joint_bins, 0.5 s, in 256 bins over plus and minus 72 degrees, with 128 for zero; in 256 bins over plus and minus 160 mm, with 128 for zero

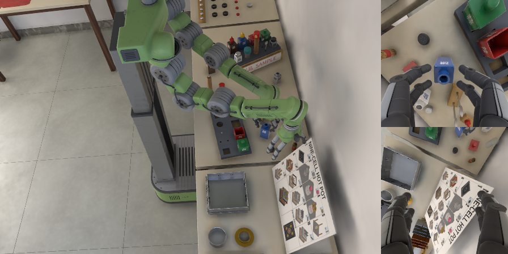R joints 30 25 67 26 109 161 53, 537 -463 332, 0 0 -100, 90 44 0, 126, tips 18 -74 147, 18 74 147, -18 74 147, -18 -74 147. L joints -42 39 25 20 31 -101 45, 506 -189 95, 0 0 -100, -88 47 0, 53, tips 18 35 147, 18 -34 147, -18 -34 147, -18 34 147. Torso joints 803. Base. Camera 268 -1223 1612, -8 57 -82, 99 -2 -11

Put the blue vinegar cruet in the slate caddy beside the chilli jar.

128 128 128 128 128 128 128 255 128 128 128 128 128 128 128 128 128 128 128 128 128 134 118 126 124 137 124 113 128 128 128 128 128 128 128 128 128 128 128 128 128 128 128 128
